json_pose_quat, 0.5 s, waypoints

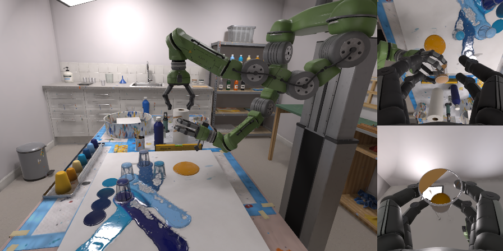R 610 -69 265, 92 -24 32, 18 96 20, 45, tips 18 -30 146, 18 31 146, -18 30 146, -18 -28 146. L 619 10 372, -4 -4 -100, 100 -9 -4, 63, tips 19 39 146, 18 -39 146, -18 -39 146, -18 39 146. Base. Camera 716 854 559, -16 -94 -31, -99 15 3
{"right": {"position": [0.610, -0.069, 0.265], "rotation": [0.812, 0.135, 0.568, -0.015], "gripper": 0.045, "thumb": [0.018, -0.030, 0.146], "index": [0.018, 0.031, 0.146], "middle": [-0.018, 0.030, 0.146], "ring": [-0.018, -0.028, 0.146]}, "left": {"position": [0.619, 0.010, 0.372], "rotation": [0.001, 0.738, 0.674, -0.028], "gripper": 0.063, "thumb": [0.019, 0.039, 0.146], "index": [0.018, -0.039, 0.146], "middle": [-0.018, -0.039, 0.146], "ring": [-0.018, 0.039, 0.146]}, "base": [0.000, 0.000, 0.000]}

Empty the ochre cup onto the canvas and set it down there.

{"right": {"position": [0.624, -0.068, 0.301], "rotation": [0.853, 0.006, 0.518, -0.066], "gripper": 0.030, "thumb": [0.018, -0.020, 0.144], "index": [0.018, 0.017, 0.143], "middle": [-0.018, 0.016, 0.143], "ring": [-0.018, -0.016, 0.143]}, "left": {"position": [0.629, -0.063, 0.386], "rotation": [0.007, 0.748, 0.663, -0.032], "ring": [-0.018, 0.038, 0.146]}}
